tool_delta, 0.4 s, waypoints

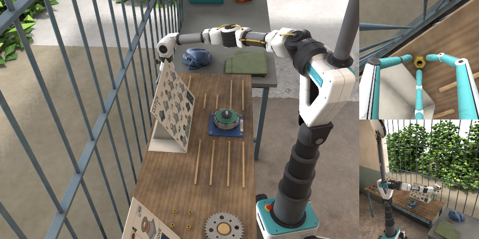R -126 1243 1572, -1 100 -6, 94 3 33, 38, tips 0 -25 200, 22 13 199, -22 13 199. Base. Camera 1257, -4 68 73, 100 5 0

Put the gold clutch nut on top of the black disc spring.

R500501499500500500494t500506500i495497500m504497500
